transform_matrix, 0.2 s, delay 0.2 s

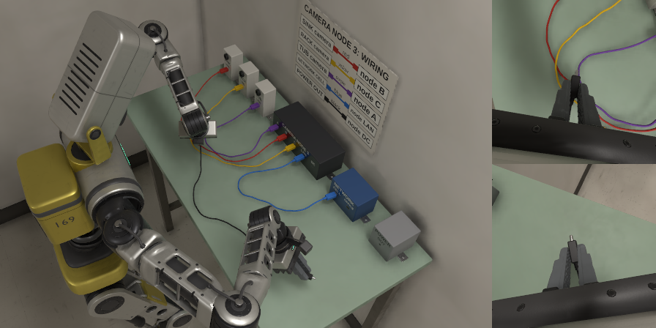R 422 -375 79, 36 -43 -83, -77 -64 0, 12. L 375 181 83, 23 50 -83, 91 -42 0, 12. Base. Camera 25 -808 1222, 29 56 -78, 89 -46 1
right matrix: 0.531 -0.768 0.357 0.422 -0.637 -0.640 -0.429 -0.375 0.558 0.001 -0.830 0.079; gripper: 0.012
left matrix: 0.357 0.905 0.231 0.375 0.754 -0.425 0.501 0.181 0.551 -0.004 -0.834 0.083; gripper: 0.012
base: 0.000 0.000 0.000

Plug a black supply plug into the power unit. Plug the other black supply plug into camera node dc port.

right matrix: 0.680 -0.568 0.463 0.480 -0.469 -0.823 -0.321 -0.381 0.564 0.001 -0.826 0.087; gripper: 0.000
left matrix: 0.569 0.732 0.374 0.431 0.609 -0.681 0.407 0.092 0.552 -0.004 -0.834 0.088; gripper: 0.000
